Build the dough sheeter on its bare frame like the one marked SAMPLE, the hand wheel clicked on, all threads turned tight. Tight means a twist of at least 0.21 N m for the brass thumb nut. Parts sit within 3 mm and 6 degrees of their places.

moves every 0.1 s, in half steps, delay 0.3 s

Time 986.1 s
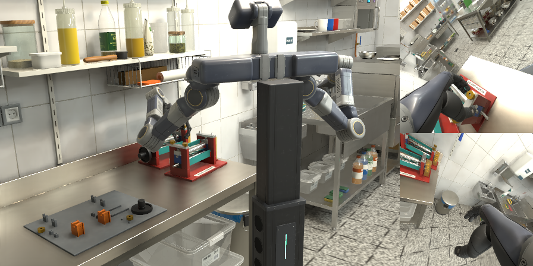C516 R640608737500600500466500594070t515504624i524589626m506589625r490541565l478539559e653623676 L471640737500600500411500454038t516480624i524427625m506427625r490459565l478461558e446621658

L422506423498450499500
L422508423497448501500
L421510422497446501500e533524436
L421512422500444500500e536522442
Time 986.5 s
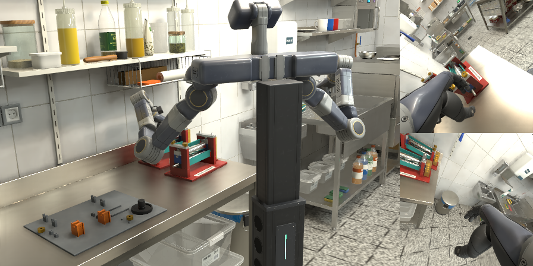C516 R639608737500600500466500594070t515504624i524589626m506589625r490541565l478539559e653623676 L453640720500600501430501429038t515480624i524427625m506427625r490459566l479460559e447628640

L421512422500442500500
L422512423499440502500
L422512423499438502500
L422514423497438501500
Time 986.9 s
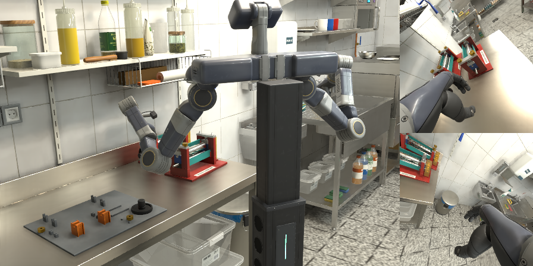C516 R640608737500600500466500594070t515504624i524589626m506589625r490541565l478539559e653623676 L436642703501600500464501407038t515480624i524427625m506427625r490459566l479460559e455634625

L422516423497438501500
L421518424499436502500
L422518423500436500500
L422518423500436500500e520510509
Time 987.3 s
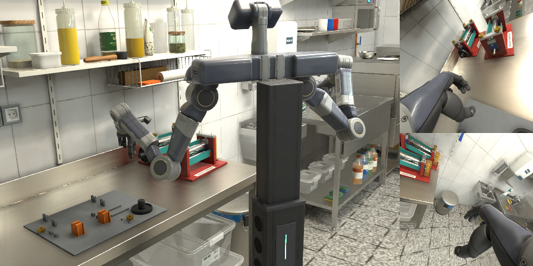C516 R640608737500600500466500594070t515504624i524589626m506589625r490541565l478539559e653623676 L419645687501600500510500400038t515480624i524427625m506427625r490459566l479460559e464639619

L421518422499436502500e516510521
L424520424499438502500e507506516
L423522425497438501500
L421524424497438501500
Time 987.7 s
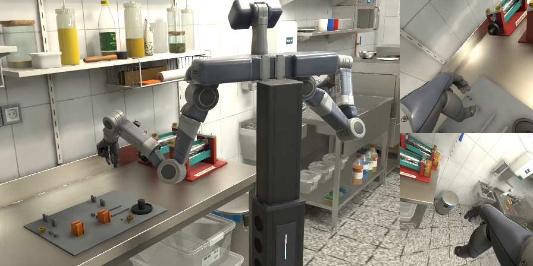C516 R640608737500600500466500594070t515504624i524589626m506589625r490541565l478539559e653623676 L401649670501600500555500417038t515480624i524427625m506427625r490459566l479460559e469641618

L421524424499440502500
L421524424499444502500
L423526425499446502500
L423528425499448502500
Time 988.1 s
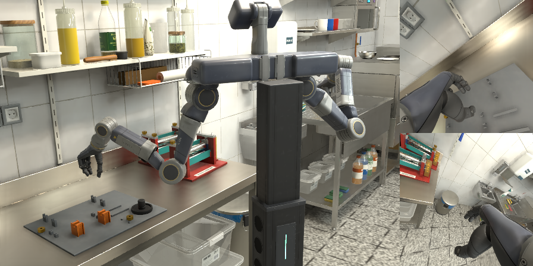C516 R640608737500600500466500594070t515504624i524589626m506589625r490541565l478539559e653623676 L384654654501600500587499451038t515480624i524427625m506427625r490459566l479460559e469641620

L424530428499450502500e462476494
L424534428499452502500e456472493
L426538429499456502500e452468495
L426542432499462502500
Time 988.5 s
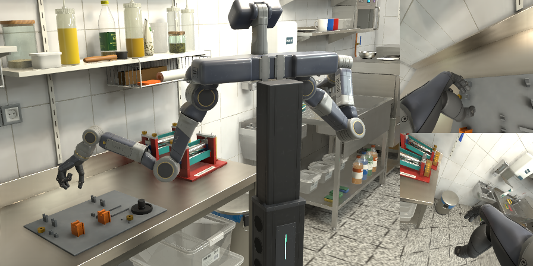C516 R639608737500600500466500594070t515504624i524589626m506589625r490541565l478539559e653623676 L367660637501600500600499491038t515480624i524427625m506427625r490459566l479460559e463638620

L434550438499472502500
L445556447499482502500
L465554468
L485544486
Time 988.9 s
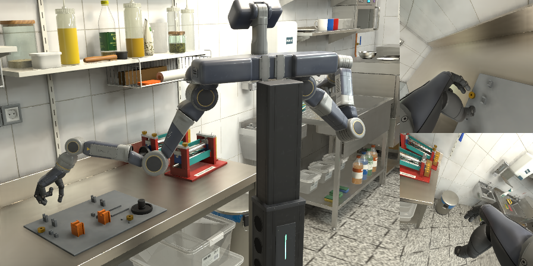C516 R639608737500600500466500594070t515504624i524589626m506589625r490541565l478539559e653623676 L351669622501600500597499524038t515480624i524427625m506427625r490459566l479460559e452631619

L497526498
hold
hold
hold
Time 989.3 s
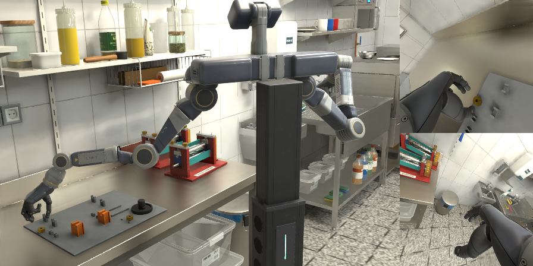C516 R639608737500600500466500594070t515504624i524589626m506589625r490541565l478539559e653623676 L343681614501600500595499532038t515480624i524427625m506427625r490459566l479460559e446625619

hold
hold
L500516500t500497500i500501500m500501500r500500499
L502532501t501492499i500504499m500503499r500500498l500500499
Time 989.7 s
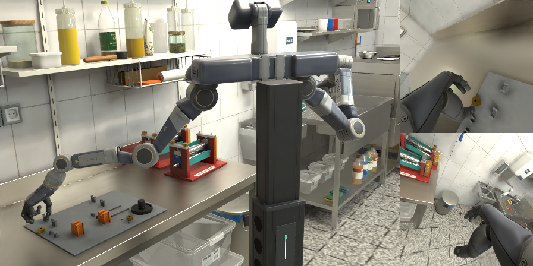C516 R639608737500600500466500594070t515504624i524589626m506589625r490541565l478539559e653623676 L343682614500600500595500532038t515480624i524427625m506427625r490459566l479460559e446625620

L503538499t500497500i500501500m500501500r500501500l500501500
L504536498t500501500l500501501
L503530499r500500501
L503520499i500499500
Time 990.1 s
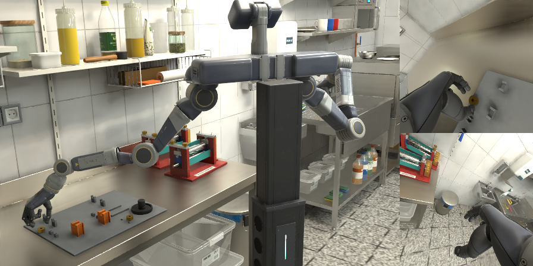C516 R639608737500600500466500594070t515504624i524589626m506589625r490541565l478539559e653623676 L342686614501600500595499532032t515476624i524429625m506428625r490459565l479460559e445625620

L501510498
L501502498
hold
hold
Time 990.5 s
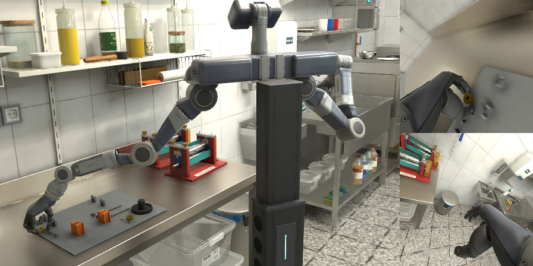C516 R639608737500600500466500594070t515504624i524589626m506589625r490541565l478539559e653623676 L343692614501600500595499532035t515478624i524428625m506428625r490460566l479461560e444624621

Lt500496500i500504500m500504500
Lt500489500i500511500m500511500
Lt501489498i500505499m500505499r500500499l500499499
Lt500499500i500502500m500502500r499500500l500499500
Lt500494498i499503499m500504498
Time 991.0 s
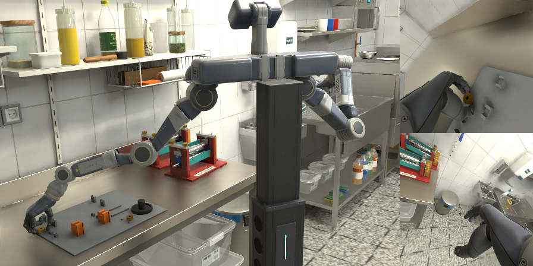C516 R639608737500600500466500594070t515504624i524589626m506589625r490541565l478539559e653623676 L343692614500600500595500532031t515476624i524430625m506430625r490460566l479461560e444624621

Lt502478492i498514496m499514495r500500498l500500498
Lt504461482i497521493m499521491r500500497
Lt506457477i497523491m499522489l501500497
L501494498m499522489r500500497l501499497
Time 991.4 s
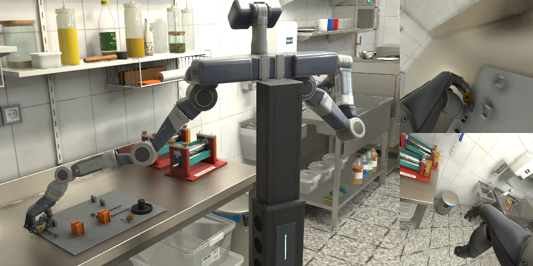C516 R639608737500600500466500594070t515504624i524589626m506589625r490541565l478539559e653623676 L343692614501600500595500532021t515471624i523435625m506435625r490460566l478461559e444624621

L503470499t505459478i497521491r500500497
L505442503t504462481i497520492m500520490l501499498
L519424523500506500500t503467484i497521492m505513494r500500497l500500498
L538420543500512500500t501470487i498519493m505511495l500500498
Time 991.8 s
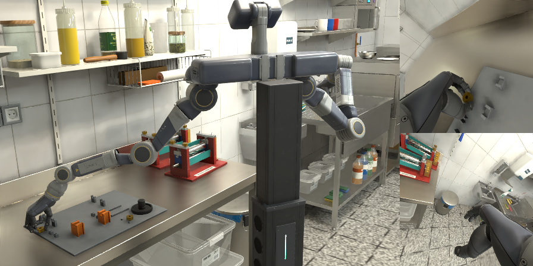C516 R639608737500600500466500594070t515504624i524589626m506589625r490541565l478539559e653623676 L343692614501600500595499532015t516468623i524437625m502438624r490460562l479460556e444624621

L554434562500516500500t500473489i498517494m503510496r500499497l500500498e547538499
L562452573500516500500t499476491i497515495m502510496l500499498e546536504
L558480571501512498500t500478492i497514495m501510496r500499498
L547502558501508498500t501480493i496512496m501509496r500499498
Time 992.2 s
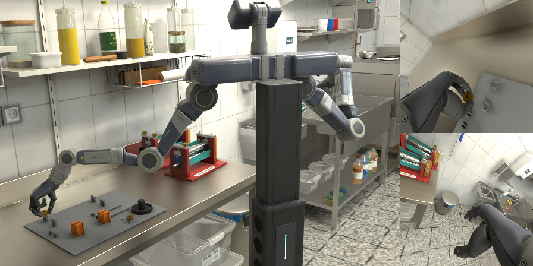C516 R639608737500600500466500594070t515504624i524589626m506589625r490541565l478539559e653623676 L348676621500600500596500526016t516468623i525436625m504438624r490460559l478460553e450630620

L527508534t501482494l500499499
L509504512t502482494r500499499
Lt502484495i497511497m501508497r500498499
Lt502485496i497510497m501507498
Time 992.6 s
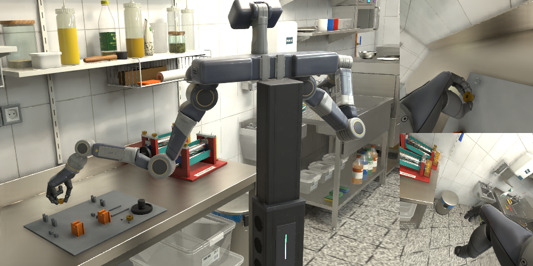C516 R640608737500600500466500594070t515504624i524589626m506589625r490541565l478539559e653623676 L359672634500600499598500519017t514469623i525436625m505437625r490459557l478459552e459637622

Lt502483495i497511496m500508497 B500499500
B504494500
B510484499
Lt502484495m501507497 B517473499
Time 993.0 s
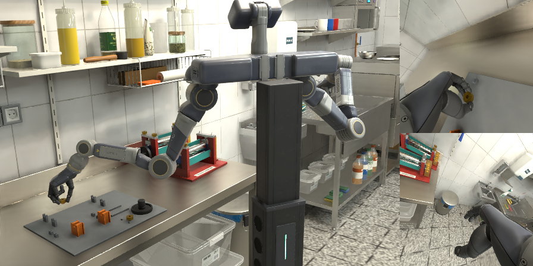C516 R639608737500600500466500594070t515504624i524589626m506589625r490541565l478539559e653623676 L359673635500600500598500518018t514469624i525436625m506437625r490457556l478458551e460637623

B523462499
B528454499
Lt502482494m501508497 B531449498
B532447498
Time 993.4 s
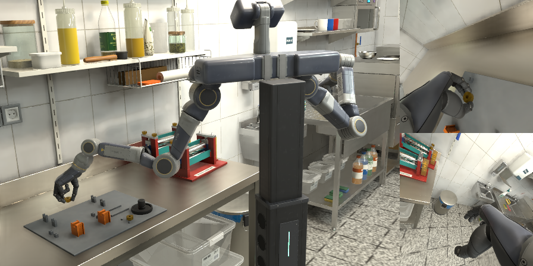C516 R645607743500600501466499594070t515504624i524589626m506589625r490541565l478539559e658623682 L365673642501600500598499518017t514469624i525436625m505437625r490457556l478458551e465637629

B532448499
B530451499
B527456499
B523463499
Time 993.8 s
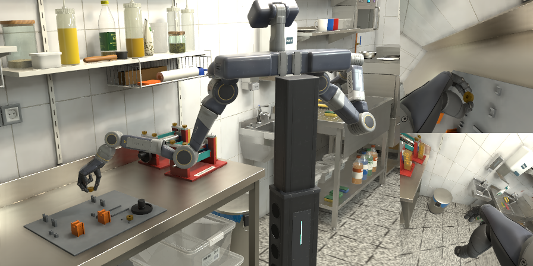C516 R663608765500600500467500594070t515504624i524589626m506589625r490541565l478539559e674623701 L383673665500600499598500518017t515469624i525436625m506437625r490457556l478458551e481637649

B517473499
Li497512496 B510484499
hold
hold
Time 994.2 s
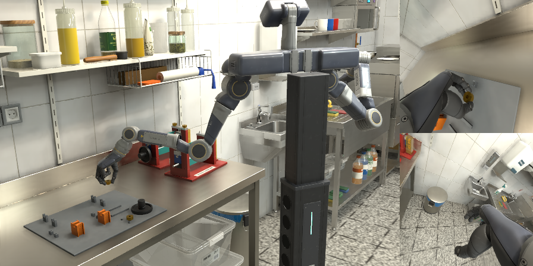C516 R677608781500600500467500594070t515504624i524589626m506589625r490541565l478539559e689623718 L396672682500600499598500518017t515469624i525436625m506437625r490457556l478458551e495637667

hold
hold
L504496505500502500500
L506496506
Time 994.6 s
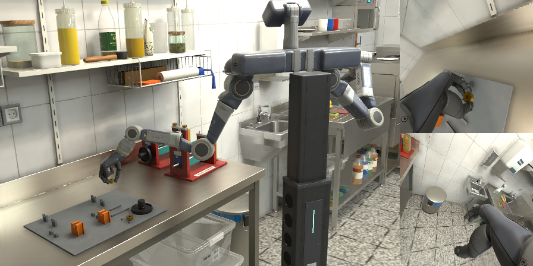C516 R678608782500600500467500594070t515504624i524589626m506589625r490541565l478539559e692623722 L397673683500600500598500517017t515469624i525436625m506437625r490457556l478458551e498637670

hold
hold
hold
L507466504500502500500
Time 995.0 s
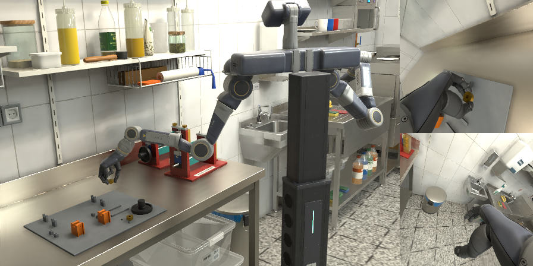C516 R679608783500600500467500594070t515504624i524589626m506589625r490541565l478539559e692623722 L397673684500600500599500517017t515469624i525436625m506437625r490457556l478458551e498637670

L515432518500504500500
L531418539500508500500t503481494i496514496
L549424554500510500500t503478492i496515495m500510496
L559436566500514500500t503477491i496516494
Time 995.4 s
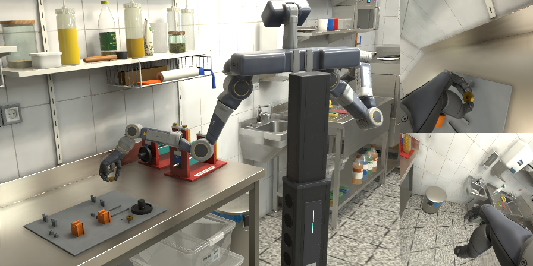C516 R678608782500600500467500594070t515504624i524589626m506589625r490541565l478539559e692623722 L398668685500600500599500516017t515469624i525436625m506437625r490457556l478458551e498637670

L563446571500516500500t503474490i497517493m500511495
L565456575501516498500t503475490e508506509
L568464579501516498500
L569470580501518498500i496517494
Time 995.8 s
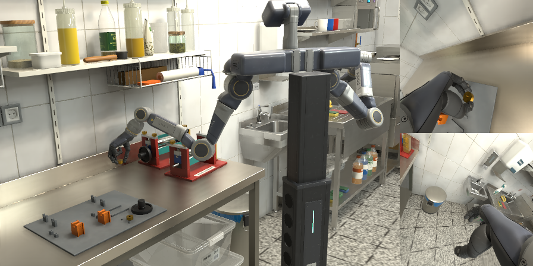C516 R679608783500600500467500594070t515504624i524589626m506589625r490541565l478539559e692623722 L409653697499600500600501507017t515469624i524436625m505437625r490457556l478458551e499638673

R501500498 L569472580501518498500
L568474581501520498500
L570478582500520500500t503477492
L571482581500520500500e499500518
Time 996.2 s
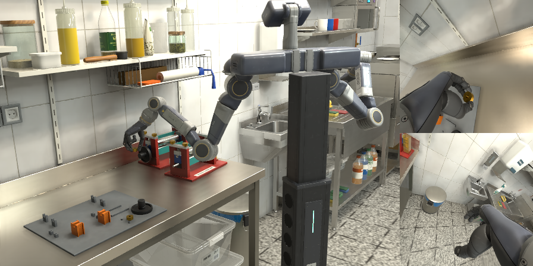C516 R679608783500600500467500594070t515504624i524589626m506589625r490541565l478539559e692623722 L423645715500600500600500495017t515469624i525436625m505438625r490457556l478458551e501639676

L569484580501520498500t502478492i496517494m501510496e494496518
L569484580501520498500e491496523
L570486582501520498500t502479493i496515495m501508497e491494527
L570490582500520500500e491494532
